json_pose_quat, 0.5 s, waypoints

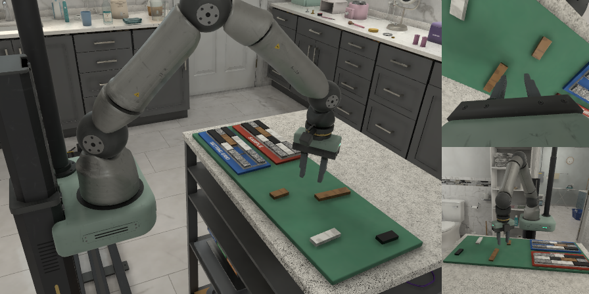R 537 -167 72, 0 0 -100, -60 80 0, 38. Base. Camera -64 -863 643, 38 79 -49, 91 -42 2
{"arm": {"position": [0.537, -0.167, 0.072], "rotation": [0.002, 0.318, -0.948, -0.001], "gripper": 0.038}, "base": [0.000, 0.000, 0.000]}

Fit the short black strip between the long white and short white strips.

{"arm": {"position": [0.583, -0.353, 0.063], "rotation": [0.001, 0.076, -0.997, -0.002]}}
